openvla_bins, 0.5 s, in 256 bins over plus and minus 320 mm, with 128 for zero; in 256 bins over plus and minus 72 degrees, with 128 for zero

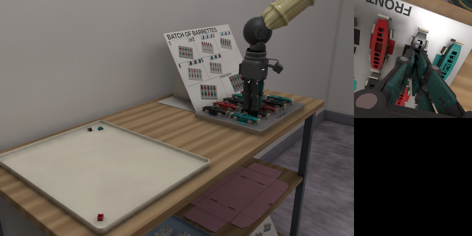R 247 -47 1112, 1 94 35, -64 28 -71, 9. Base. Camera 411, -1 -93 -35

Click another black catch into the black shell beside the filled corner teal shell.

128 128 127 128 128 128 0 128 128 128
